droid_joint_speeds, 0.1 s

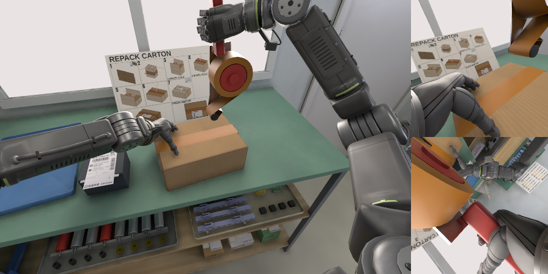R joints 72 56 -34 93 101 -58 -112, 615 -261 1221, 98 16 -14, -19 95 -23, 18, tips -14 -5 98, 16 25 74, 5 26 67, -7 23 66, -16 25 65. L joints 93 11 -104 84 59 -33 86, 572 -147 938, -6 -50 -86, -95 29 -11, 81, tips 14 11 103, 18 -88 105, 4 -90 106, -11 -90 102, -24 -88 86. Torso joints 667. Base. Head -26 41. Camera 127 -38 1345, 68 -32 -66, -43 -90 0

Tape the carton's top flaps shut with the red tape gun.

[0.00, 0.00, 0.00, 0.00, 0.00, 0.00, 0.00, 0.80, 0.000, 0.000, 0.000, 0.000, 0.000, 0.000, 0.000, 0.000, 0.000, 0.000, 0.000, 0.000, 0.000, 0.000, 0.000, 0.00, 0.00, 0.00, 0.00, 0.00, 0.00, 0.00, 0.11, 0.000, 0.000, 0.000, 0.000, 0.000, 0.000, 0.000, 0.000, 0.000, 0.000, 0.000, 0.000, 0.000, 0.000, 0.000, 0.000, 0.000, 0.000, 0.00, 0.00, 0.00]
